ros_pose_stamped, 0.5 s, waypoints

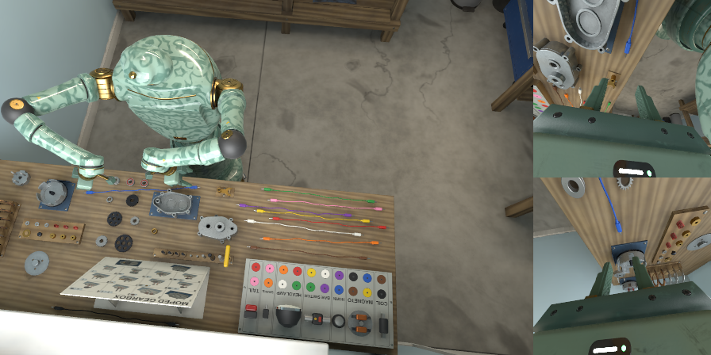R 447 -300 140, 6 -54 -84, 99 11 0, 36. L 389 106 138, -5 38 -93, -99 -12 1, 50. Base. Camera 840 450 1477, -34 -3 -94, -10 100 1
right_pose: {position: {x: 0.4470, y: -0.3005, z: 0.1402}, orientation: {x: 0.641, y: 0.713, z: -0.190, w: 0.211}}
right_gripper: {position: 0.0357}
left_pose: {position: {x: 0.3892, y: 0.1061, z: 0.1383}, orientation: {x: -0.733, y: 0.652, z: 0.148, w: 0.124}}
left_gripper: {position: 0.0498}
base: {forward: 0.0000, left: 0.0000, turn_left: 0.000}

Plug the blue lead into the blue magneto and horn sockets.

right_pose: {position: {x: 0.4484, y: -0.2992, z: 0.0556}, orientation: {x: 0.624, y: 0.728, z: -0.183, w: 0.217}}
right_gripper: {position: 0.0300}
left_pose: {position: {x: 0.3922, y: 0.0649, z: 0.0518}, orientation: {x: -0.743, y: 0.642, z: 0.149, w: 0.121}}
left_gripper: {position: 0.0295}
